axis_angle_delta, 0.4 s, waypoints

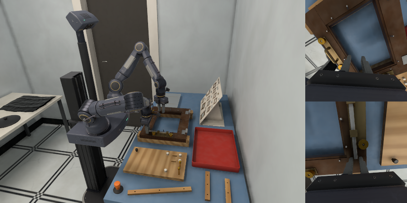R 347 14 85, 0 0 -100, 1 -100 0, 18. L 411 202 153, 0 0 -100, 85 -53 0, 31. Base. Camera 705 -1111 907, -24 86 -45, 97 24 -5

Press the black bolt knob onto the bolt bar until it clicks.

right position: -0.6 0.1 0.0; rotation: -0.37 0.89 -0.29 0.1; gripper: 0.0
left position: 0.1 0.0 -0.1
base: 0.0 0.0 0.0
